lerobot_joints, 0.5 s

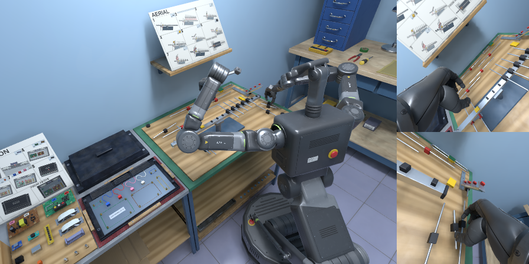R joints 116 38 -105 111 64 -67 73, 544 -105 868, 0 0 -100, 99 14 0, 23, tips 15 21 124, 15 73 125, 6 44 74, -10 40 66, -21 39 59. L joints 144 80 -74 121 95 -106 45, 360 360 1122, 10 0 -99, -99 -10 -10, 15, tips 15 -26 124, 16 -68 125, 6 -44 74, -10 -40 66, -22 -40 60. Torso joints 169. Base. Camera -572 654 1739, 73 -17 -66, -28 -96 -6
{"right_j1.pos": 116.4, "right_j2.pos": 38.3, "right_j3.pos": -104.8, "right_j4.pos": 111.3, "right_j5.pos": 63.9, "right_j6.pos": -66.6, "right_j7.pos": 73.1, "right_grip.pos": 24, "right_thumb_x.pos": 15.0, "right_thumb_y.pos": 20.5, "right_thumb_z.pos": 124.3, "right_index_x.pos": 15.5, "right_index_y.pos": 73.1, "right_index_z.pos": 125.2, "right_middle_x.pos": 6.2, "right_middle_y.pos": 43.6, "right_middle_z.pos": 74.3, "right_ring_x.pos": -9.6, "right_ring_y.pos": 39.8, "right_ring_z.pos": 66.3, "right_little_x.pos": -20.9, "right_little_y.pos": 39.4, "right_little_z.pos": 59.0, "left_j1.pos": 143.5, "left_j2.pos": 80.1, "left_j3.pos": -74.0, "left_j4.pos": 120.7, "left_j5.pos": 95.5, "left_j6.pos": -106.1, "left_j7.pos": 45.2, "left_grip.pos": 16, "left_thumb_x.pos": 15.0, "left_thumb_y.pos": -25.8, "left_thumb_z.pos": 124.3, "left_index_x.pos": 15.6, "left_index_y.pos": -67.9, "left_index_z.pos": 125.3, "left_middle_x.pos": 6.1, "left_middle_y.pos": -43.5, "left_middle_z.pos": 74.2, "left_ring_x.pos": -9.8, "left_ring_y.pos": -40.3, "left_ring_z.pos": 65.9, "left_little_x.pos": -21.6, "left_little_y.pos": -39.5, "left_little_z.pos": 59.7, "t1.pos": 169.0, "forward.pos": 0.0, "left.pos": 0.0, "turn_left.pos": 0.0}

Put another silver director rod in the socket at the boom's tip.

{"right_j1.pos": 113.3, "right_j2.pos": 38.2, "right_j3.pos": -105.8, "right_j4.pos": 111.5, "right_j5.pos": 60.1, "right_j6.pos": -65.1, "right_j7.pos": 74.4, "right_grip.pos": 24, "right_thumb_x.pos": 15.1, "right_thumb_y.pos": 20.5, "right_thumb_z.pos": 124.3, "right_index_x.pos": 15.4, "right_index_y.pos": 73.2, "right_index_z.pos": 125.1, "right_middle_x.pos": 6.1, "right_middle_y.pos": 43.7, "right_middle_z.pos": 74.7, "right_ring_x.pos": -9.7, "right_ring_y.pos": 39.7, "right_ring_z.pos": 66.2, "right_little_x.pos": -21.5, "right_little_y.pos": 39.5, "right_little_z.pos": 59.0, "left_j1.pos": 143.5, "left_j2.pos": 80.1, "left_j3.pos": -74.1, "left_j4.pos": 120.7, "left_j5.pos": 95.5, "left_j6.pos": -106.1, "left_j7.pos": 45.2, "left_grip.pos": 15, "left_thumb_x.pos": 15.1, "left_thumb_y.pos": -25.6, "left_thumb_z.pos": 124.3, "left_index_x.pos": 15.5, "left_index_y.pos": -68.1, "left_index_z.pos": 125.3, "left_middle_x.pos": 6.1, "left_middle_y.pos": -43.4, "left_middle_z.pos": 73.9, "left_ring_x.pos": -9.9, "left_ring_y.pos": -40.4, "left_ring_z.pos": 65.2, "left_little_x.pos": -21.4, "left_little_y.pos": -39.5, "left_little_z.pos": 59.7, "t1.pos": 169.0, "forward.pos": 0.0, "left.pos": 0.0, "turn_left.pos": 0.0}
